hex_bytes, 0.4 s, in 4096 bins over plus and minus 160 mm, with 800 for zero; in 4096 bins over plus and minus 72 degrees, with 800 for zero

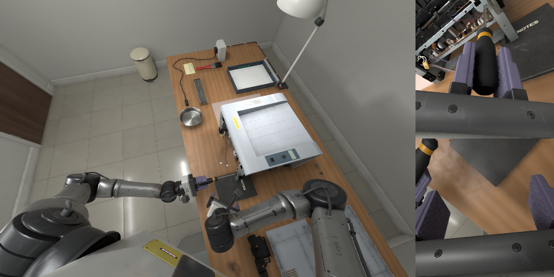R 67 632 -10, 20 88 43, 90 0 -43, 94. L -15 697 81, 97 1 25, 17 70 -69, 24. Base. Head 24 66. Camera 827, 0 91 41, 100 0 0

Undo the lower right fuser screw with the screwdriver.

80080080080080080000C7FE81D7FC7FD7FF2AFFF3800800800800800
